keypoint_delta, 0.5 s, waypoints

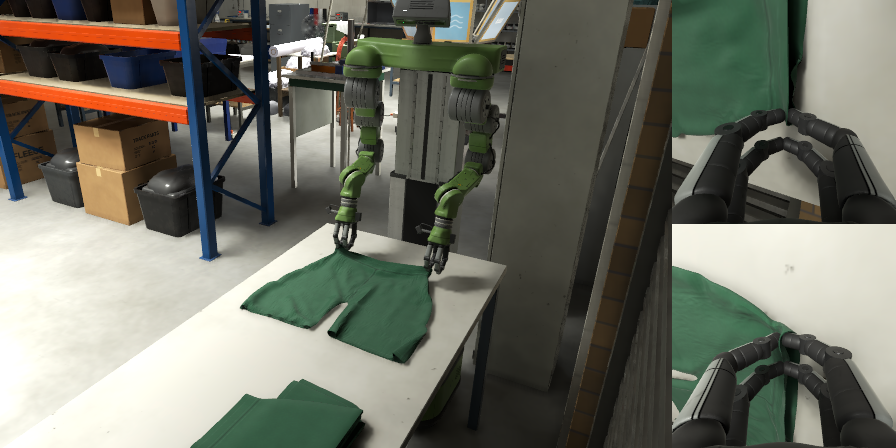R 35 890 1800, -12 95 -27, 45 30 84, 0, tips 19 -8 144, 18 5 143, -18 4 142, -18 -5 142. L 338 890 1628, -17 95 -25, 49 30 82, 0, tips 19 9 144, 18 -6 143, -18 -5 142, -18 4 142. Base. Camera 1702, 0 41 91, 100 -1 0

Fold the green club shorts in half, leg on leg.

R498501497t500524485i500469478m500470480r500530480 L499501497t499477486i500532479m500529481r500469479 B500500500
